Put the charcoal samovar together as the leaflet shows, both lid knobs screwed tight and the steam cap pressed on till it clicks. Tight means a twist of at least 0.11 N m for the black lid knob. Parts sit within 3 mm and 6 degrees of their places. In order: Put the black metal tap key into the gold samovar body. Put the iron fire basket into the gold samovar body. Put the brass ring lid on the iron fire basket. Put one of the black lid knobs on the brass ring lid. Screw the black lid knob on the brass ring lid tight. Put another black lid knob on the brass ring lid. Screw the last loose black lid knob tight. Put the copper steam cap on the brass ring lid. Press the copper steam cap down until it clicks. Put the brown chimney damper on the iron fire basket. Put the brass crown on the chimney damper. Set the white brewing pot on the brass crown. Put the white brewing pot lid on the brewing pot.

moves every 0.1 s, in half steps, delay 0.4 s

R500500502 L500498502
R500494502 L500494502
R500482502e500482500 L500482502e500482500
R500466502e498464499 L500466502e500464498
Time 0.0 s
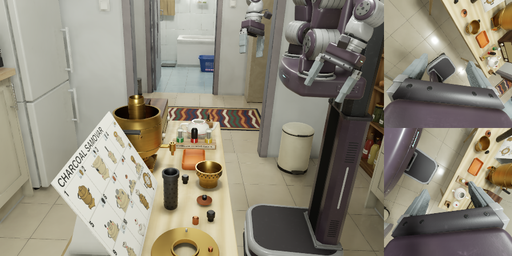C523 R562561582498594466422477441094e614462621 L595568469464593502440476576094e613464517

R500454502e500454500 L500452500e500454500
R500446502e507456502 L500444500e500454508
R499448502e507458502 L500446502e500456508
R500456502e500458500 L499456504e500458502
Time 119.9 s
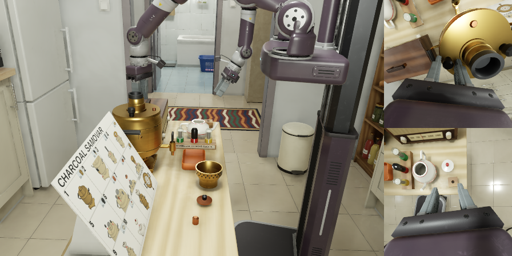C523 R532614619451587494488500599046e569495615 L453598536500600500469500405034e504495519

L502498500500386500500
L504498499500386500500
L503498497500388502500
L501498498500386502500
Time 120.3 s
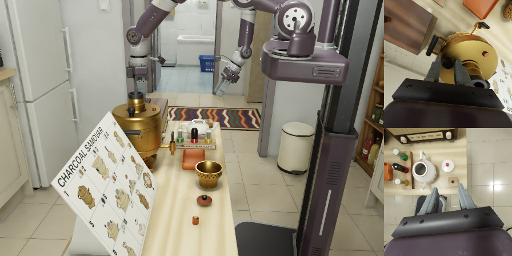C523 R532614619451587494488500599046e569495615 L453598536500600500550500413034e503495519

L502498500500386500500
L502498500500386500500
L502498500500386500500
L501498498500386500500
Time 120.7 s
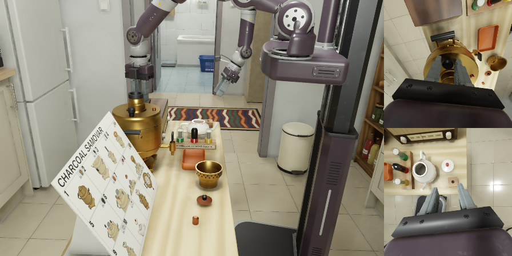C523 R532614619451587494488500599046e569495615 L453598536500600500598500478034e504494519

L501498498500392500500
L502498500500434500500
L502498500500476500500
hold
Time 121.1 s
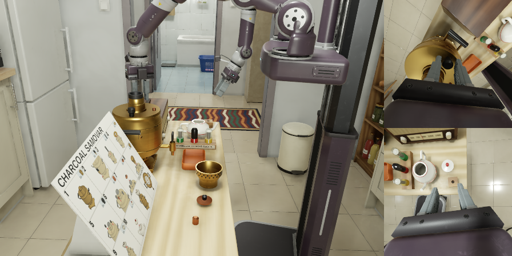C523 R532614619451587494488500599046e569495615 L453598536500600500581500558034e504494519

hold
L500498500
L500498500500500500485
hold
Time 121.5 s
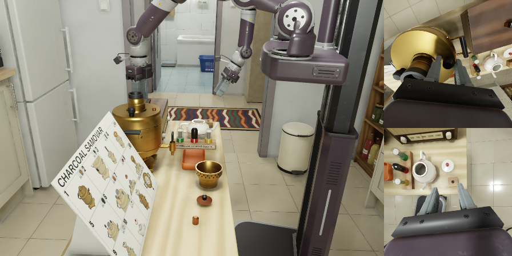C523 R532614619451587494488500599046e569495615 L453598536501600500552500586034e504495519

hold
hold
hold
hold
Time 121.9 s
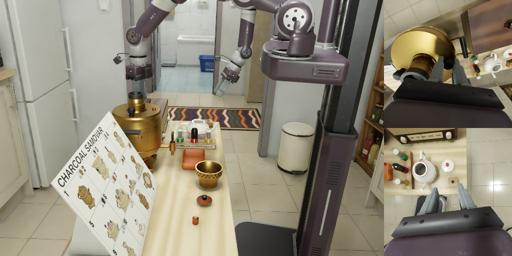C523 R532614619451587494488500599046e569495615 L453598536501600500552500586024e503495519

L502496500500544502500
L502496500500586502500
L501494498500604500500
L501494498500604500500
L501494498500606502500
L501496498500608502500
L502496500500606500500
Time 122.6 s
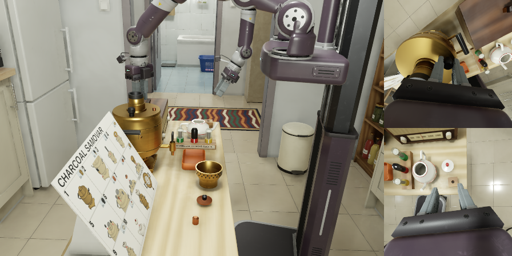C523 R532614619451587494488500599046e569495615 L453598536500600500581500558024e504495519

L504498499498606500500
L504498499498606500500
L503496497500606500500
L501496498500604500500
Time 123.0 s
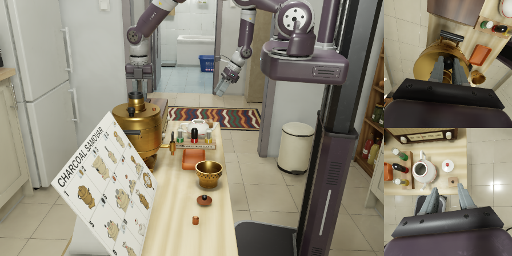C523 R532614619451587494488500599046e569495615 L453597536500600500599500484024e504494518

L501496498500604500500
L502496500500606500500
L501496498500608500500
L501498498498606500500
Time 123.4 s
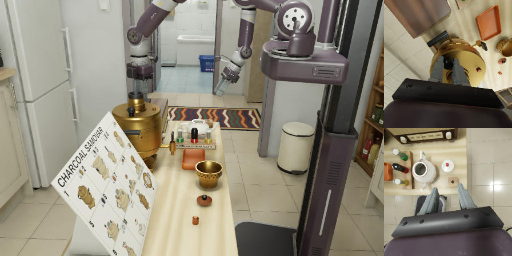C523 R532614619451587494488500599046e569495615 L453597536500600500560500420024e504494519

L501496498498604500500
L502496500500606500500
L502496500500608500500
L501496498498606500500
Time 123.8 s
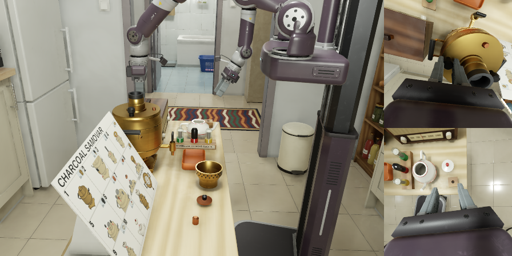C523 R532614619451587494488500599046e569495615 L453597536500600500486500401024e504494518

L501496498498606500500
L502496500498606500500
L502496500500606500500
L502496500500606500500
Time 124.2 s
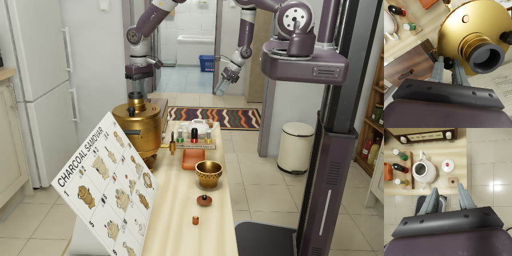C523 R532614619451587494488500599046e569495615 L453597536500600501420501439024e504494518

L501496498500606502500
L501498498500606502500
L501498498500606500500
L502498500498606500500
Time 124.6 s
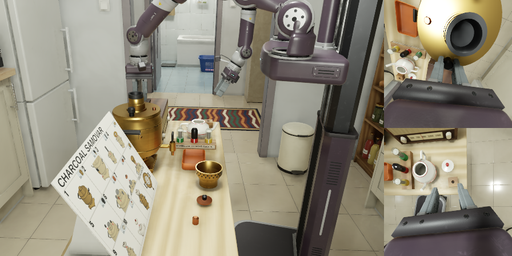C523 R532614619451587494488500599046e569495615 L453597536501600500401500512024e504495518

L502498500500606500500
L502500500500606500500
L501500498500598500500
L503500497500562500500
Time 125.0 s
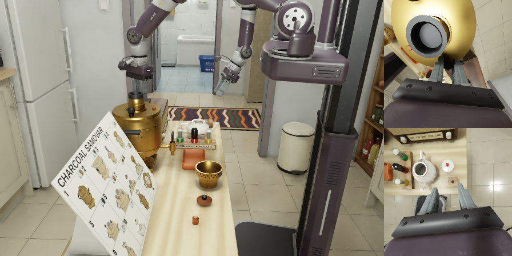C523 R532614619451587494488500599046e569495615 L453597536500600500438500578024e504495518

L503498497500524500500
hold
hold
L502498500500500500510
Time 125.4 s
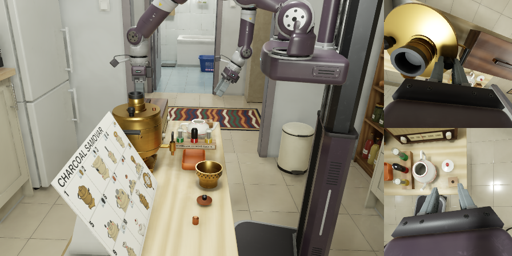C523 R532614619451587494488500599046e569495615 L453598536500600500505500600024e504495518

hold
hold
hold
L501498498500492500500
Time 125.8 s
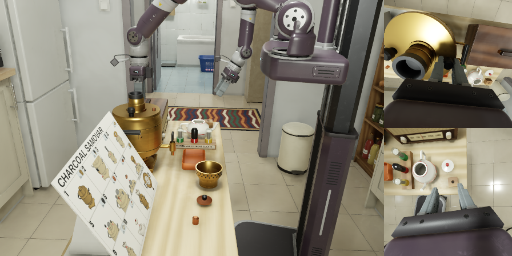C523 R532614619451587494488500599046e569495615 L453598536500600500510500600024e504495518

L501498498500454500500
L502498500500412500500
L504498499500390500500
L504498499500386500500
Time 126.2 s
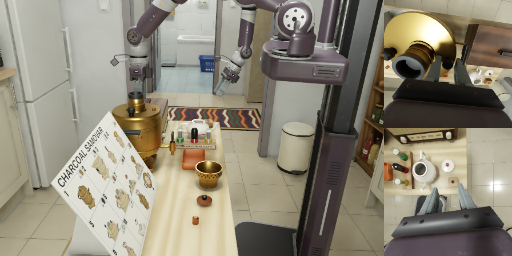C523 R532614619451587494488500599046e569495615 L453598536500600500508500600034e504495518

L501498498500386500500
L501498498500386500500
L501498498500386500500
L502498500500386500500
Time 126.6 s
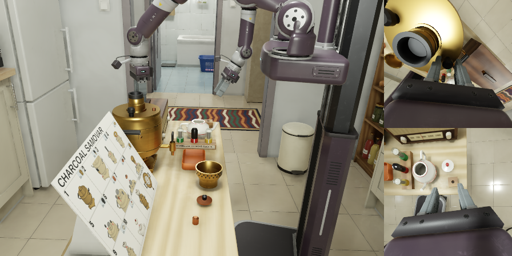C523 R532614619451587494488500599046e569495615 L453598536500600500440500580034e504495518

L502498500500388500500
Re498500499 L502498500500386500500e494498501
L502498500500386500500
L501500498500386500500
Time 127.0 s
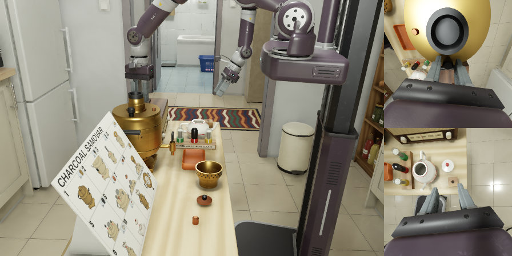C523 R532614619451587494488500599046e569495615 L453598536500600500400500509034e504495518

L501498498500388500500
L501498498500386500500
L502498500500386500500
L502498500500386500500
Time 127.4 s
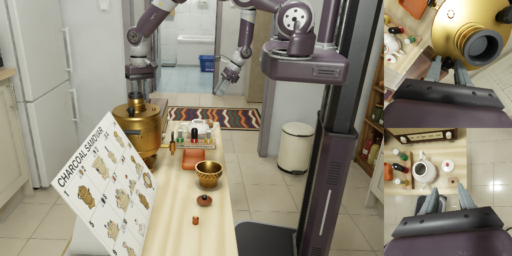C523 R532614619451587494488500599046e569495615 L453598536500600500426500432034e504495519

L502498500500386502500
L502498500500388502500
L501498498500388500500
L501496498500386500500
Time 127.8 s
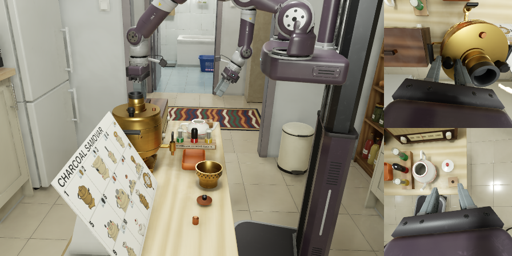C523 R532614619451587494488500599046e569495615 L453598536500600499501499400034e503495519

L501498498500386500500
L502498500500386502500
L504500499500386502500
L502498500500386500500
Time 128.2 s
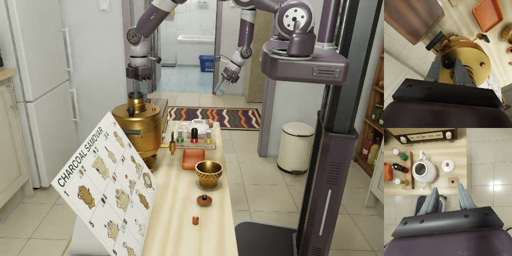C523 R532614619451587494488500599046e569495615 L453598536500600499574499433034e504495519

L501498498500388500500
L501498498500388502500
L502498500500386502500
L502498500500394500500
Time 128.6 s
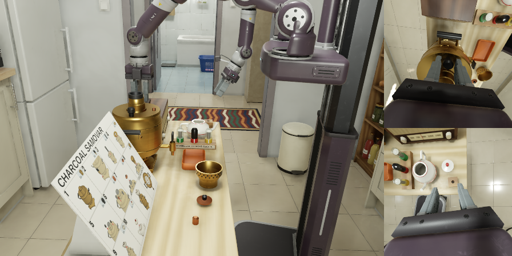C523 R532614619451587494488500599046e569495615 L453598536500600500598500521034e504495519

L502498500500434500500
L501498498500474500500
hold
hold
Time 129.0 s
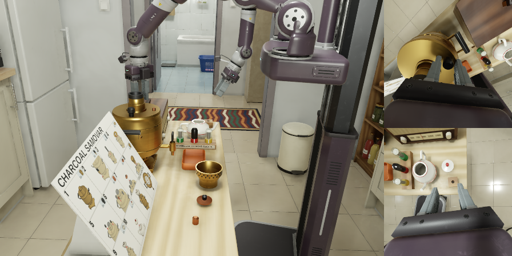C523 R532614619451587494488500599046e569495615 L453598536500600500561500579034e504495519

L502498500500500500485
hold
hold
hold
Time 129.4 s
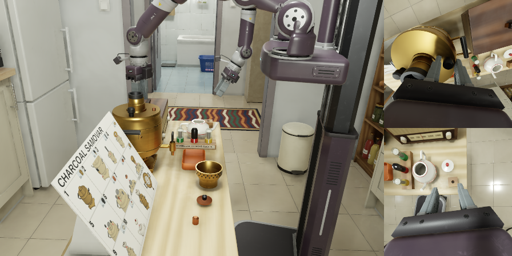C523 R532614619451587494488500599046e569495615 L453598536500600500552500586034e504495519

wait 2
L502498500500540500500
L502496500500580500500
L502494500500598500500
L502494500500598500500
L502494500500598500500
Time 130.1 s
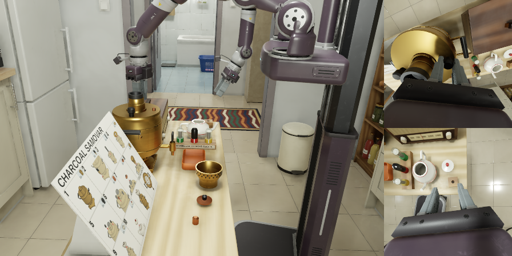C523 R532614619451587494488500599046e569495615 L453598536500600500560500580024e504495519

L502496500500598500500
L501496498500598500500
L501496498500596500500
L501496498500598500500
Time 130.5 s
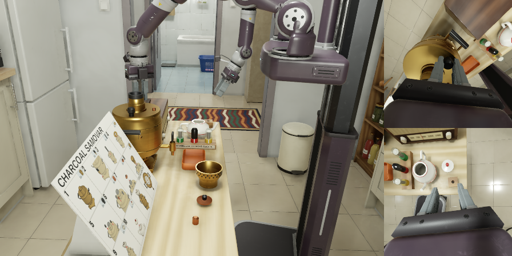C523 R532614619451587494488500599046e569495615 L453598536500600500596500530024e504495519

L502496500500592500500
L502496500500560500500
hold
hold
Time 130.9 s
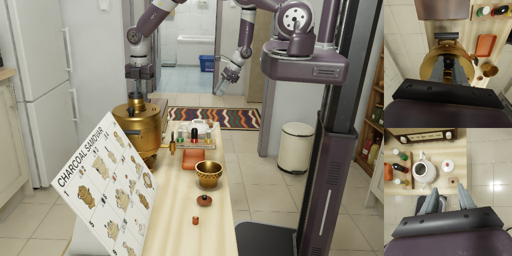C523 R532614619451587494488500599046e569495615 L453598536500600500592500460024e504495519

hold
hold
hold
hold
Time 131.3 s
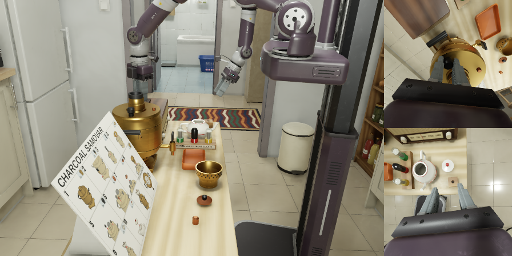C523 R532614619451587494488500599046e569495615 L453597536500600500572500431024e504495519

L500496498500496500500
L500498498500492500500
L502500500
L504502499
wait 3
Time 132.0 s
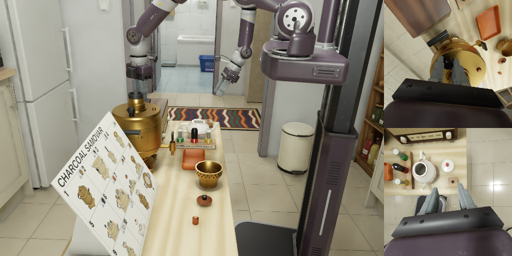C523 R532614619451587494488500599046e569495615 L453598536500600499574500433024e504495519

hold
L502498500502498500510
hold
L501498498500500500500
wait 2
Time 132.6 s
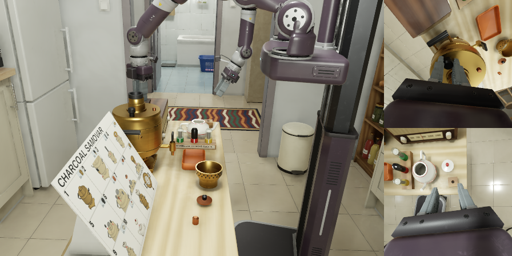C523 R532614619451587494488500599046e569495615 L453598536500600500574500433034e504495519

hold
L504482499
L503464497500498500507
L510438489502490501500
L517420477507482502500
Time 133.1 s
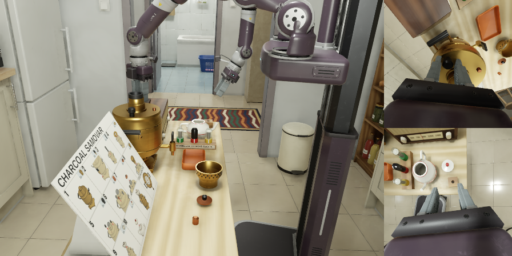C523 R532614619451587494488500599046e569495615 L453598536500600500574500433034e504495519

L525412465509472504500
L529420458509466504500
L532438453511462502500
L533456449511460502500
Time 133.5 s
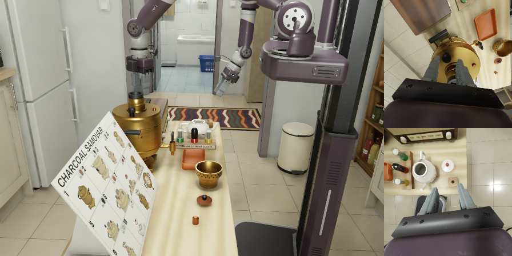C523 R532614619451587494488500599046e569495615 L454586534499600502579502438041e507484516

Re500498500 L536484444511462503500e522454462
L537506442511462503500
L540528437511462502500
L540540435509462504500
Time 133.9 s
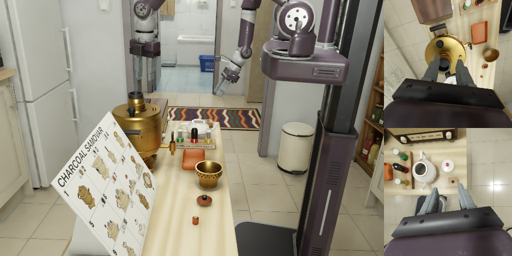C523 R532614619451587494488500599046e569495615 L460573525494599509592508462041e515470508

L542550434509462504500
L544552434509462504500
L542554434511464503500
L541554432511464503500
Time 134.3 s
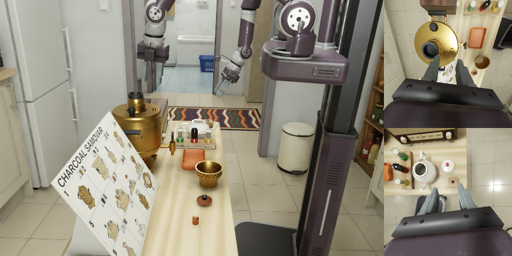C523 R532614619451587494488500599046e569495615 L468578512488598514599513489041e517465499

L541554432510462506500
L541554432510462506500
L544554434509462504500
L544552434509462504500
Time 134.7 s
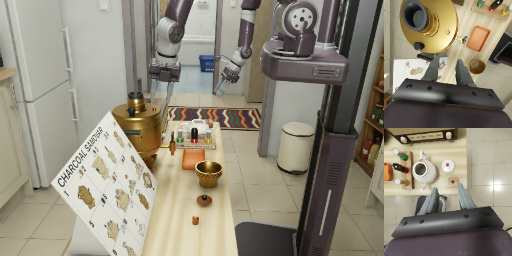C523 R532614619451587494488500599046e569495615 L476589498482597518597515517041e517470489

L542554434509462504500
L541554432509462504500
L541554432509462504500
L541552432509462504500
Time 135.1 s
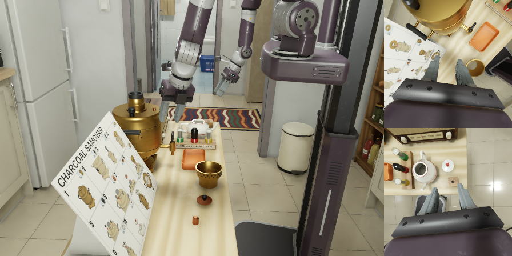C523 R532614619451587494488500599046e569495615 L485601483473594519588516545041e525481479

L543554432509462504500
L543554432510462506500
L541552432509462504500
L541554431511462503500
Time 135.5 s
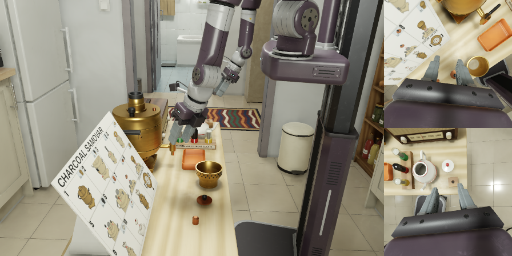C523 R532614619451587494488500599046e569495615 L493613469465592518572514568041e532493469

L541554431511462503500
L541554431509462504500e530556444
L536554436509462504500
L530556444509464504500
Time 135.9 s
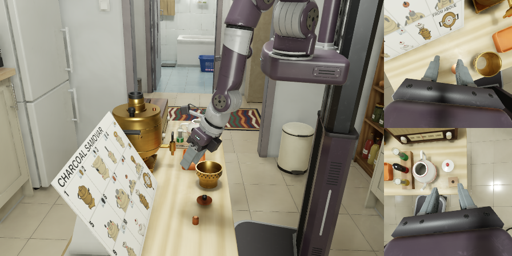C523 R532614619450587494488500599046e569495615 L502624454458589514550510586041e539505458

L518550457507468502500
L508542473506474501500
L499530486504484501500
L495520495502490501500
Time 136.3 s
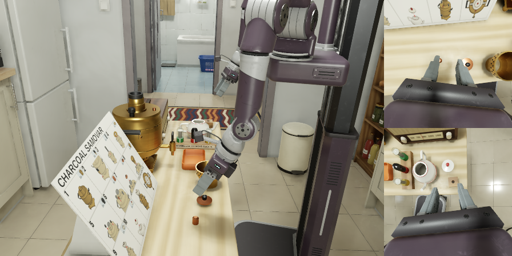C523 R532614618450587494488500599046e569495615 L509636440452587509524503597041e545517447

L496510499500494502500
L498506500500496500500
hold
hold
